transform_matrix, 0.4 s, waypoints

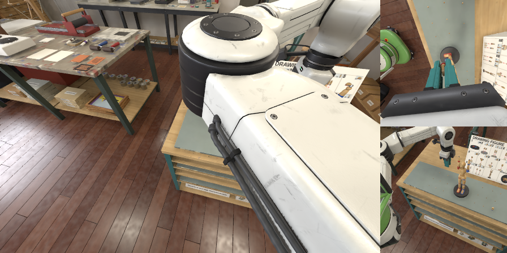R 838 -126 1136, 0 0 -100, 96 -27 0, 12. Base. Camera 518 194 1420, 62 -1 -79, -1 -100 0
matrix: 0.270 0.963 -0.001 0.838 0.963 -0.270 -0.001 -0.126 -0.001 0.000 -1.000 1.136; gripper: 0.012
base: 0.000 0.000 0.000

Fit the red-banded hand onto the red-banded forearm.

matrix: 0.271 0.963 -0.001 0.845 0.963 -0.271 0.001 -0.161 0.001 -0.001 -1.000 1.224; gripper: 0.000
